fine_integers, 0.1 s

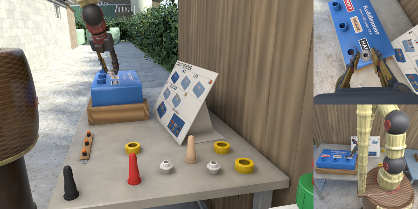R 494 275 1013, 23 48 -85, 91 -42 0, 39. Camera 381 -933 1197, 25 92 -29, 96 -27 -4
49351,27508,101336,-23324,-14828,-6743,3944

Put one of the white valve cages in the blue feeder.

47888,32902,102486,-22518,-15633,-6536,3356
